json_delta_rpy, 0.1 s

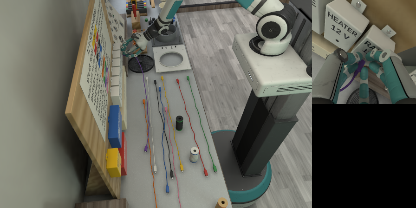R 688 -330 262, 85 6 -53, -10 -96 -27, 22, tips 0 -19 147, 18 -6 146, 11 15 146, -12 16 147, -20 -7 147. Base. Camera 561 768 1059, -1 -65 -76, -100 8 -5

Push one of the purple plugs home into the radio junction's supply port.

{"arm": {"position": {"x": 0.0, "y": -0.5, "z": 0.4}, "rotation": {"roll": 0.1, "pitch": -2.3, "yaw": -1.0}, "grip": 0.12}}
